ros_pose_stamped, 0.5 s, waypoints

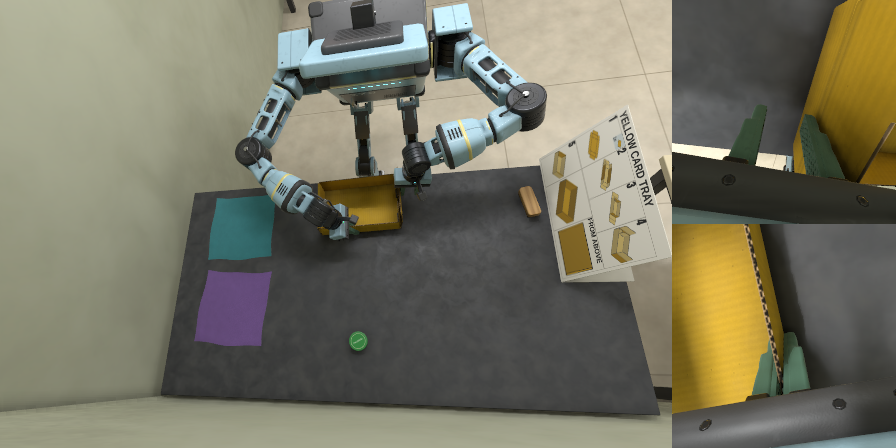R 574 -101 818, -2 40 -91, 100 2 -1, 2. L 463 91 868, 1 -13 -99, 2 -99 13, 34. Base. Camera 1021 102 2036, -36 -20 -91, -2 98 -21
right_pose: {position: {x: 0.5742, y: -0.1006, z: 0.8180}, orientation: {x: -0.685, y: -0.699, z: -0.140, w: 0.152}}
right_gripper: {position: 0.0024}
left_pose: {position: {x: 0.4634, y: 0.0907, z: 0.8676}, orientation: {x: 0.998, y: 0.011, z: 0.007, w: 0.063}}
left_gripper: {position: 0.0345}
base: {forward: 0.0000, left: 0.0000, turn_left: 0.000}

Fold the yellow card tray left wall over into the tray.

right_pose: {position: {x: 0.5784, y: -0.1085, z: 0.8160}, orientation: {x: -0.675, y: -0.708, z: -0.138, w: 0.154}}
right_gripper: {position: 0.0001}
left_pose: {position: {x: 0.4649, y: 0.1167, z: 0.8696}, orientation: {x: 0.979, y: 0.016, z: 0.006, w: 0.203}}
left_gripper: {position: 0.0434}
base: {forward: -0.0002, left: 0.0000, turn_left: 0.000}
